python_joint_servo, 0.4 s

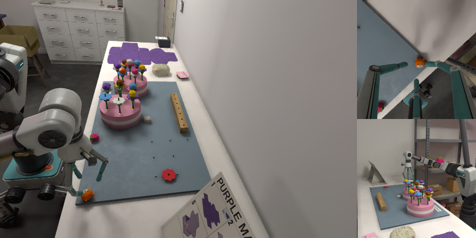R joints 133 88 -99 93 -88 109 -8, 473 -525 76, 0 0 -100, -97 -23 -1, 57, tips 0 -35 199, 31 17 200, -30 17 200. Torso joints 168. Base. Camera 641 -926 652, 21 76 -62, 98 -18 11
arm.servo_j([2.324, 1.528, -1.728, 1.618, -1.535, 1.906, -0.140])
arm.gripper.move(0.057)
arm.move_thumb(0.000, -0.035, 0.199)
arm.move_index(0.031, 0.017, 0.200)
arm.move_middle(-0.030, 0.017, 0.200)
torso.move(0.168)
base.move(0.000, 0.000, 0.000)

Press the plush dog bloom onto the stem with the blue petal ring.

arm.servo_j([2.295, 1.560, -1.734, 1.622, -1.558, 1.873, -0.171])
arm.move_middle(-0.029, 0.017, 0.200)
